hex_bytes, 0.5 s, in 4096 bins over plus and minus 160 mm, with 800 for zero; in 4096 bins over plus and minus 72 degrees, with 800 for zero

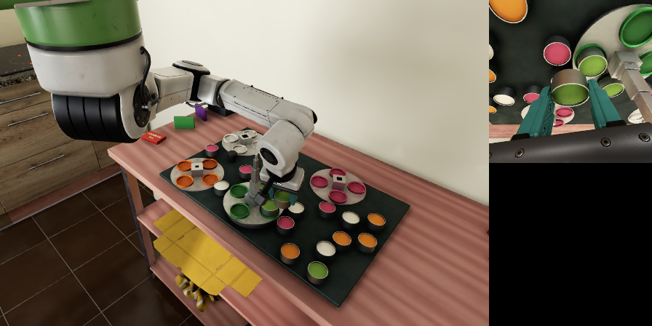R 116 555 610, 16 93 34, -91 0 42, 46. Base. Camera 684, 1 59 80, 100 -2 0

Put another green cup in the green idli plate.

96CCEF91B7987F8702925800800800
